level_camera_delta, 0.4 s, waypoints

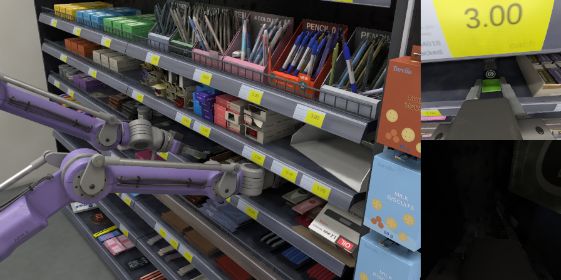R 259 592 1174, 66 20 72, -20 98 -8, 47. L -41 610 1302, 68 50 54, 62 0 -79, 41. Camera 1515, 0 40 92, 100 0 0

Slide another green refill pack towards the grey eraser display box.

R506508506500501500500 L500500500500500500496
